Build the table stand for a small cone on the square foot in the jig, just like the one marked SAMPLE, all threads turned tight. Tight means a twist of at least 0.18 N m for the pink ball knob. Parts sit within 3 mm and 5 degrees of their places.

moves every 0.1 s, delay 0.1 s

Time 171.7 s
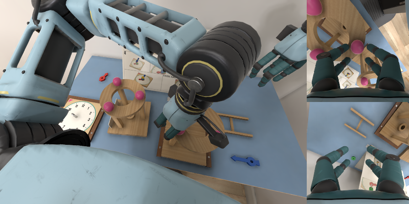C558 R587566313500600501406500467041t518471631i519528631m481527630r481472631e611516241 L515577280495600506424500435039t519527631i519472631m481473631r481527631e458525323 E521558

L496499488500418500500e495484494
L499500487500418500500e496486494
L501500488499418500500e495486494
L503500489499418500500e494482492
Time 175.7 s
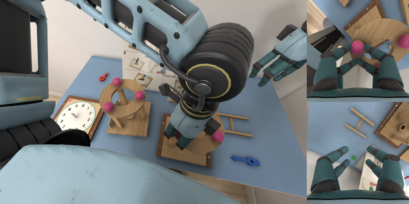C558 R587566313500600501406500467041t518471631i519528631m481527630r481472631e611516240 L521578273504600493583500555021t518518630i519481631m481495626r481505626e452504311 E521558

L487500497500584500500
L487500500500583500500
L487500503500584500500e506526515
L488500505500584500500e505524513
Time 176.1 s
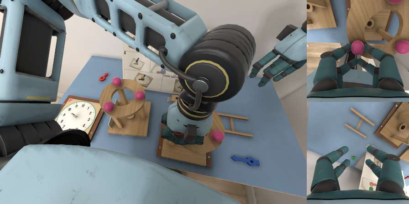C558 R587566313500600501406500467041t518471631i519528631m481527630r481472631e611516240 L517578273496600493592500460021t518518630i519481631m481495626r481505626e455515318 E521558

L490500507500584499500e505523511
L492500509500584500500e505523510
L494500510500584500500e505523509
L496500511500584500500e505522508
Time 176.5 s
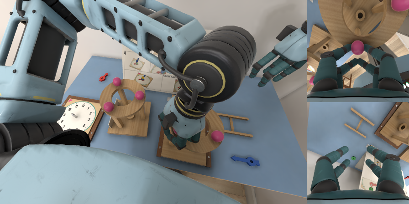C558 R587566313500600501406500467041t518471631i519528631m481527630r481472631e611516240 L514578275492600497537500407021t518518630i519481631m481495626r481505626e456520321 E521558

L499500511500584500500
L502500510500584500500
L504500509500584500500i499539476
L506500508500584500500e504520505
